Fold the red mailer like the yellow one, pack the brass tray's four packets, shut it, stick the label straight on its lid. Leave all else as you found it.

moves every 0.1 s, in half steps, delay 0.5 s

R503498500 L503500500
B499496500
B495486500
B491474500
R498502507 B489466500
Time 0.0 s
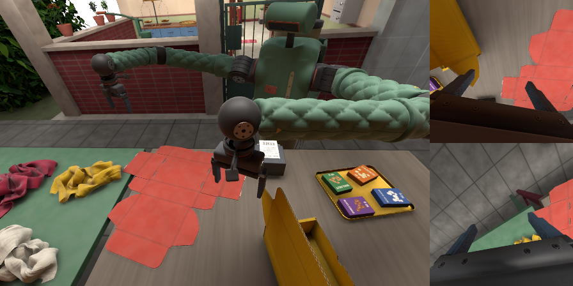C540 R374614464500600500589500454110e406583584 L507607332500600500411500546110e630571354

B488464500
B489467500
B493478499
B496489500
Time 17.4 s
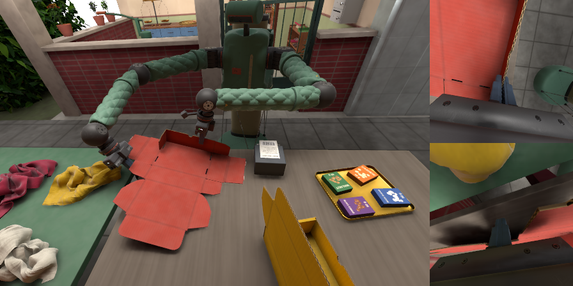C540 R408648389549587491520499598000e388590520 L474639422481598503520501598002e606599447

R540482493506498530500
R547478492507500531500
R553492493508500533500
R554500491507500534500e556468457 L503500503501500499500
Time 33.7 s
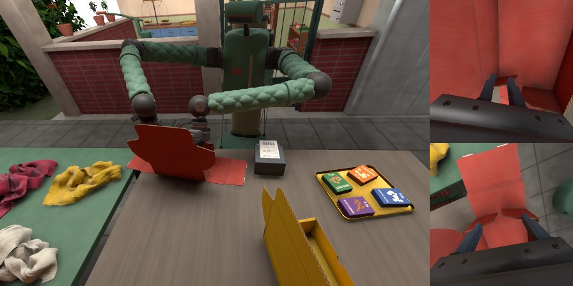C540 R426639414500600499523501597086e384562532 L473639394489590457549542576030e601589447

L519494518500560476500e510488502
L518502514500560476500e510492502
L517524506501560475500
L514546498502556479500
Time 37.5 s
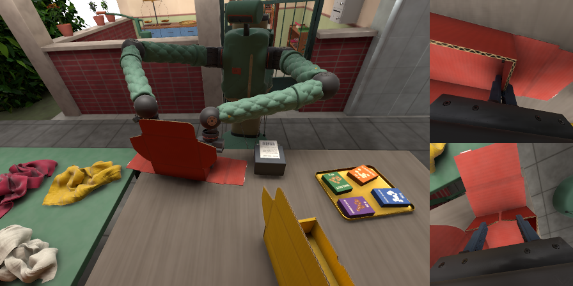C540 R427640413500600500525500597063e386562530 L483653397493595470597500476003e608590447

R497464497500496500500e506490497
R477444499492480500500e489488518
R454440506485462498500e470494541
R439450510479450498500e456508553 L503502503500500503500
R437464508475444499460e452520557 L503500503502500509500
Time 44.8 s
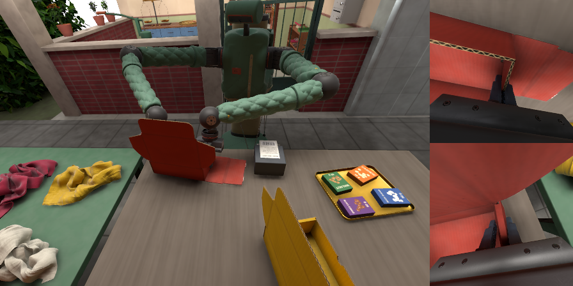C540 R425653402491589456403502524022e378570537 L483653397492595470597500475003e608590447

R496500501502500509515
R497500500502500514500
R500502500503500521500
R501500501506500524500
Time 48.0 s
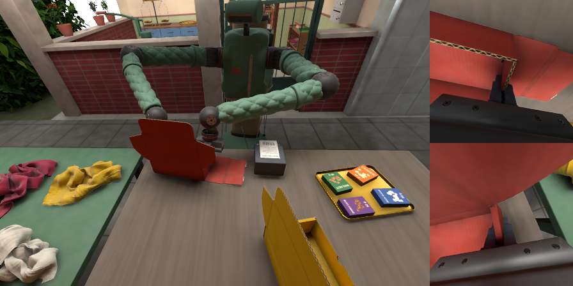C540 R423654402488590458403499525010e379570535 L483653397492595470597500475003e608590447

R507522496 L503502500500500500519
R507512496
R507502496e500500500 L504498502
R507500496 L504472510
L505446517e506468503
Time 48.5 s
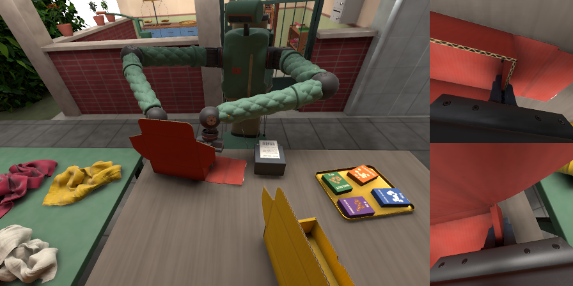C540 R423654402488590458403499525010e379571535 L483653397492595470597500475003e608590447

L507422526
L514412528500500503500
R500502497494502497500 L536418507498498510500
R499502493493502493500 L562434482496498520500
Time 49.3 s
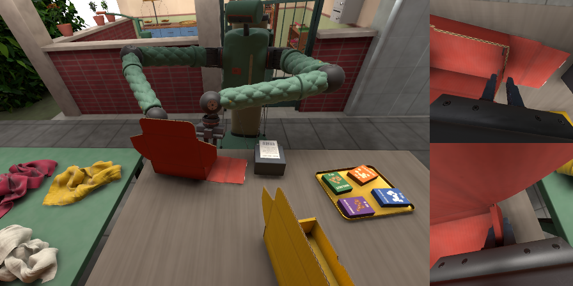C540 R424654402490590458403500523009e379570535 L485637401491595470597501475022e611582448

R494502481490500480500 L574496433498498521500
R494502484491500481500 L567506428499498520500
R494500484492500485500 L563522424501498518500e542542511
R495500488491502490500 L557534429499498517500e532538509
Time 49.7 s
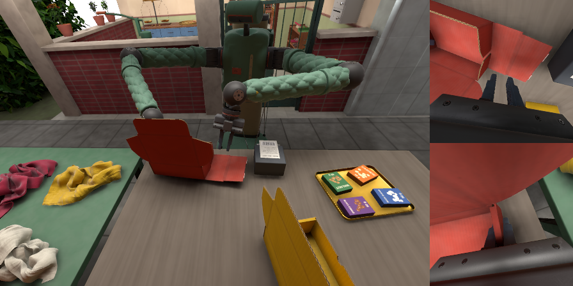C540 R424654400498590456403509524009e378573536 L501626393475591466596518477012e631582451

L528554456e514540504
L498570483498500504500e494540497
Re503502494 L467556505
R499502499497500500500 L455536513501500501500
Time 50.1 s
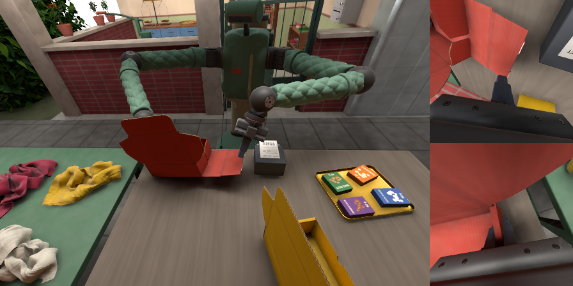C540 R422654396510588453406523524009e375578538 L515625379462585465592532477000e647589455

R501500499497500508500 L458514514501500504500
R503504500501500516500 L476514509501500507500
R506502500502500523500 L478504506502500511500
R504502499503500524500 L474498507504500513500
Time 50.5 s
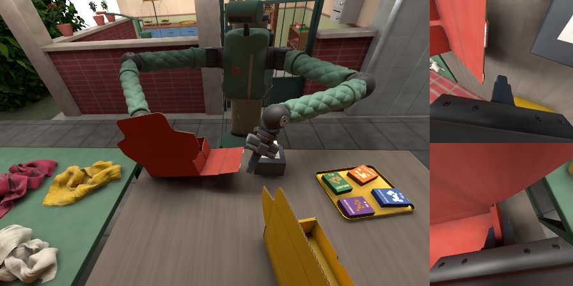C540 R422654395513587451407527524009e374580539 L519637371457583464590537477000e652596456

R504504499504500526500 L464496511502500514500
R503504500503500524500e527476473 L460488512502500514510
R503502500499500517500 L454470515
R501502501498500510500 L448458514501500504534
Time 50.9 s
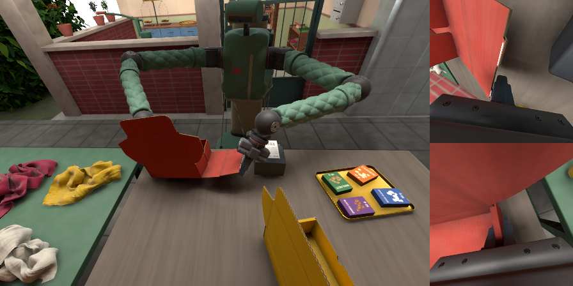C540 R422654395507588453405520523009e376578537 L513641373454581465588541478000e648599454

L444462516503500506500
R501504501498500504500 L443474517502500511530
L444492516502500517500e468520491
L444506516505500520510e472524493
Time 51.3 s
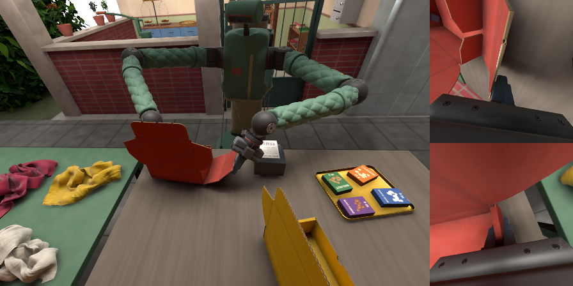C540 R423654395492590456403503524009e381573532 L505639375446577467584550479005e645602454

L451516515505500514500
L460520512501500504496
L467524511497500497500
L474532510496500493486
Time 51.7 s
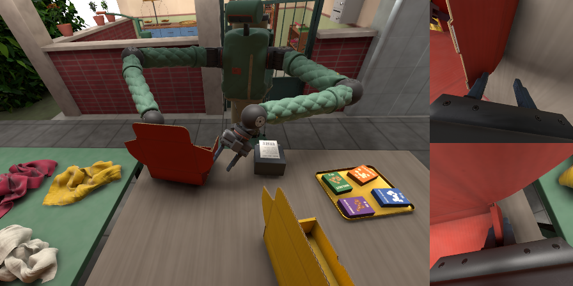C540 R423654395490590457403501524009e382571531 L493632378442575468581555480060e638601452

L478536509496500487500
L481536506497500481495
L490538504494500473500
L497540503492502464500
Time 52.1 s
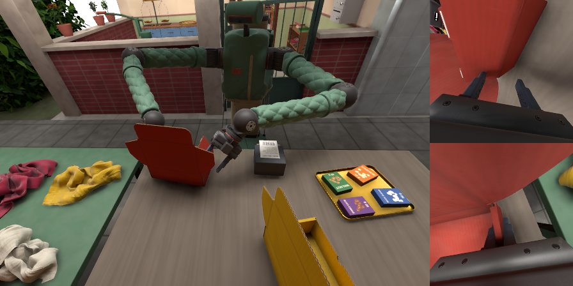C540 R423654395489590458403500524009e382572531 L483635380436570469577561481060e633604450

L496538504491502460500
L494542505491500460500e431466492
L497544503491498460500
L499536501491500460500
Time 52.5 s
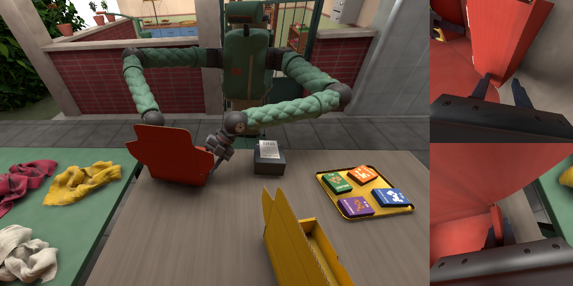C540 R423654395489590459403500525009e382572531 L478641381443575467582553480046e626603449

L499528501491500460500
L499514501489500461497
L503506500489500461500
L508504500492500464460
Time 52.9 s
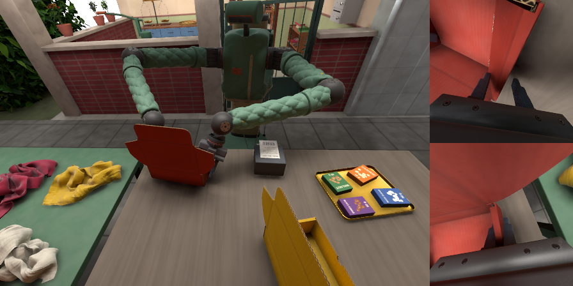C540 R423654395489590458403500525009e382571531 L477648382464585462593529476046e616597448

L511502498495498477460
L514504498498498489490
L516508497498498491490
R500500500 L513506496498498491490
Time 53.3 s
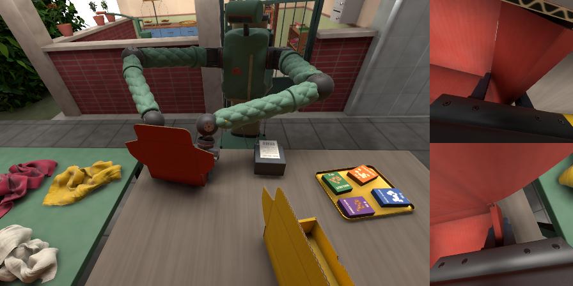C540 R423654395489590458403500525009e382571531 L476653382488589456597501475046e603591447

L513506496500498497500e494500500
L514504495501498504500e510506499
L514502495504498510490e517512498
L513502496502500511490
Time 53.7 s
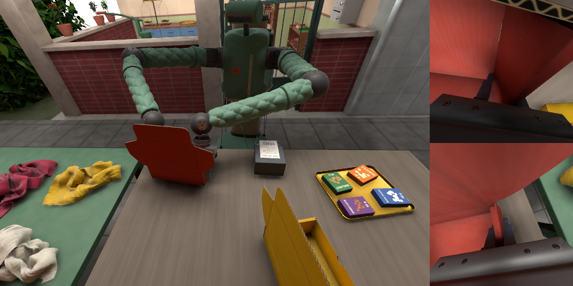C540 R423654395490590458403501524009e382571531 L477653382497589454596491475034e597588448

L511500498501500507490
L509500498500500500490
L509502498500500497490
L509502498497500497490
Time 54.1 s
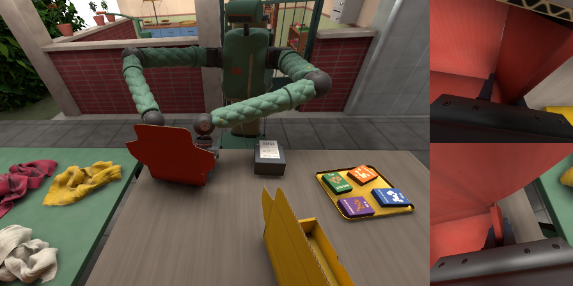C540 R423654395490590458403500524009e382571530 L478653382492589455597496475027e599588447

L509502498497500497490
hold
hold
hold
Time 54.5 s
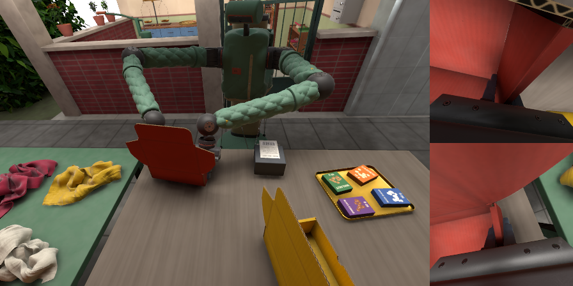C540 R423654395490590458403500524009e382571531 L478653381488589457597501476019e603590447

hold
hold
hold
hold
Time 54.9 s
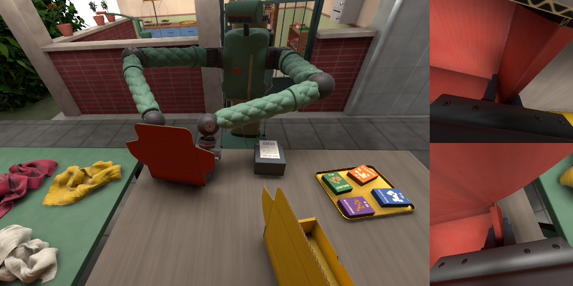C540 R423654395489590458403500524009e382571530 L478653381487589457597502476018e603590447

hold
hold
hold
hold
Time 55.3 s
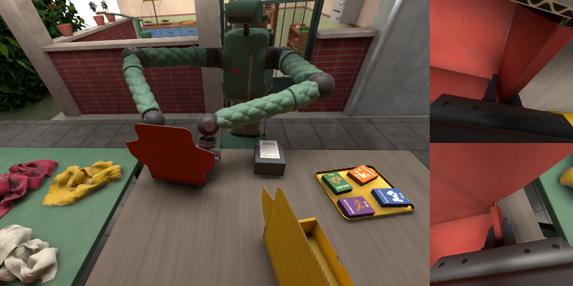C540 R423654395489590458403500524009e382571530 L478653381488589457597502476017e603590447

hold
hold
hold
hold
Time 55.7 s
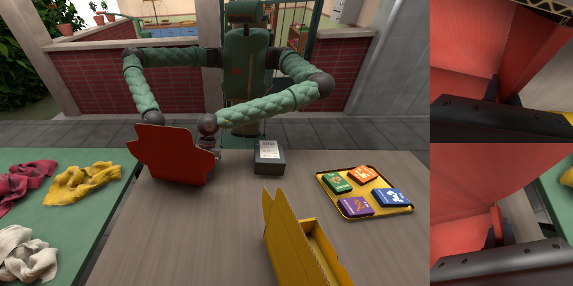C540 R423654395489590458403500524009e382571530 L478653381488589457597501475016e603590447

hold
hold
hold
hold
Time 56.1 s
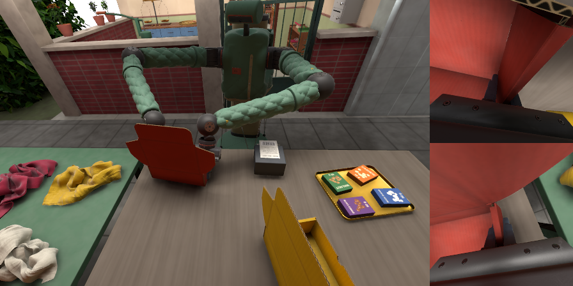C540 R423654395489590458403500525009e382571530 L478653381488589457597501475016e603590447

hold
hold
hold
R496502501 L510500499500500503500
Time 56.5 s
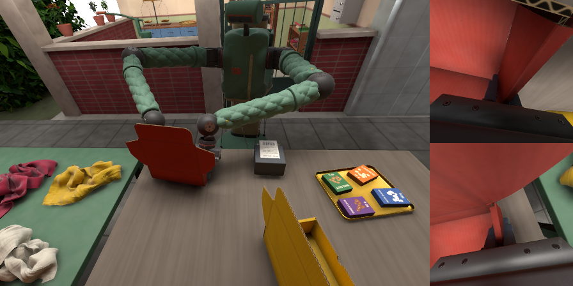C540 R423654395489590458403500525009e382571531 L478653381488589457597501475015e603590447

R494502503 L513498499501500507500
R491502502 L516498497500500508490
R489502502 L516498497500500508493
R487504504 L514500495497500500494
R487504504 L512500495496500493494
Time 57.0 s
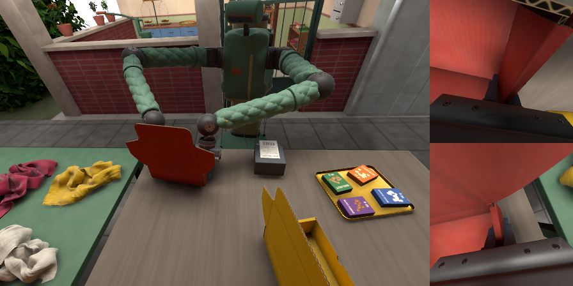C540 R423654395489590458403500525009e382571531 L479653381488589457597501475015e603590447

R490504504 L506502497496500493494
R493504501 L501502499497500494500
hold
R496502501 L503502500
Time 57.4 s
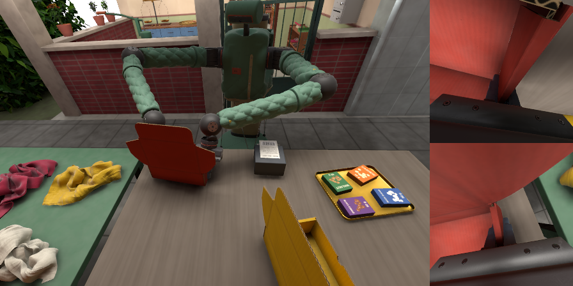C540 R423654395489590457403500524009e382571531 L479653381484589458597506476012e606591447

hold
hold
hold
hold
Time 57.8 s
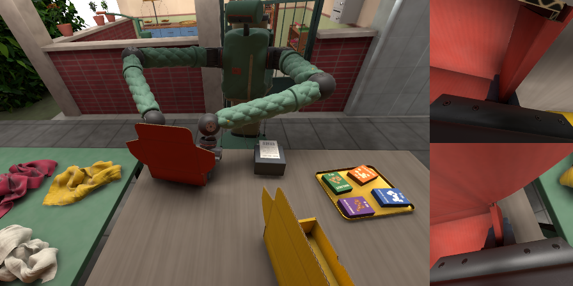C540 R423654395489590458403500524009e382571531 L479653381488590457597501475010e604590447

R494502503 L510504499
R493502501 L514508498
L514516498
L513524496
R493500501 L511532498
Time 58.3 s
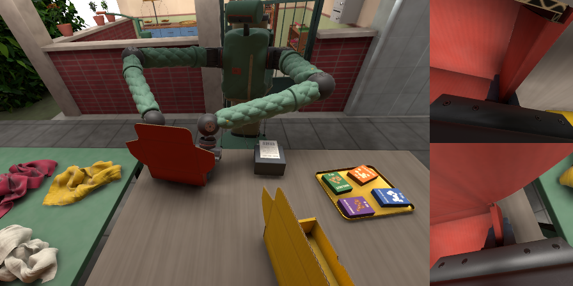C540 R423654395489590458403500525009e382571531 L479653381488589457597501475010e603590447

R497500500 L510540499
R499500499 L510548499
R501500499 L509552498e496522498
L509554498
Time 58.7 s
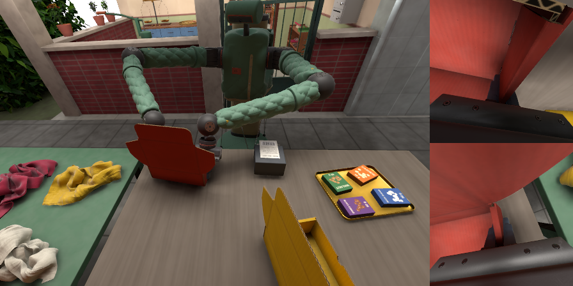C540 R423654395490590458403500525009e382571530 L479653381489590457597500475009e603590447

hold
hold
R503496500494498503517 L506524497496498501516
R504488504e498490504 L504498502
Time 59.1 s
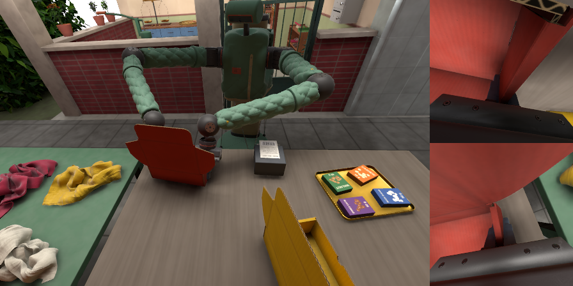C540 R423654395490590458403500525009e383572530 L479654381489590457597501475009e603591447

R505468514e494480514 L505470512
R509446527e489474524 L507442523
R511420539497502500500e486468532 L511418539
R511410544500504497504e486464535 L518408543499498501500
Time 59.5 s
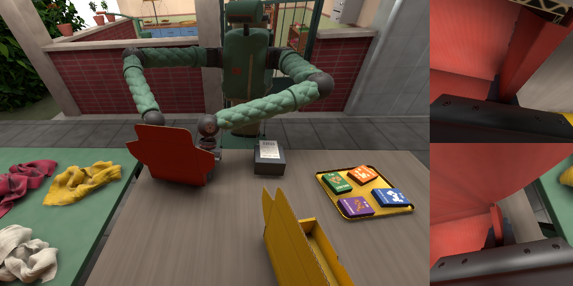C540 R423654395489590458403500525009e383572530 L479654381489590458597500475009e603590447

R497420541508514488500e487472531 L545422535507486505500
R484444530514526477500e492490515 L574450519515472508500
R476464519517532471500e495500507 L596478505519462509500
R472476514518534470500e497510500 L605488499522456512500
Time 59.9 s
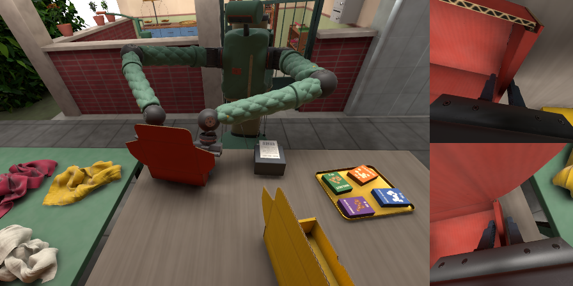C540 R424647398489589456403500524026e381568533 L480647384489589457597500476025e605587448

R474480513518534470500e497514497 L608492494522456512500
R474484513518534470500e499514493 L610494490521458511540
R473484511518534470500 L610498484518460508540
R471482510518534470500 L611502480514462506540e567512515
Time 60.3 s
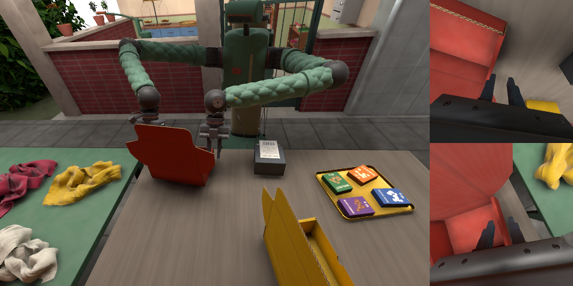C540 R423632406494593463407509537030e378562541 L491633390491592461599505489025e614579449

R473480509518534470500 L609506474510466505530e563510516
R474480510518534470500 L609508471508468503500e563508519
R474480510518536470500 L609510469507470502500
R473482509518536470500 L608510467507470502500
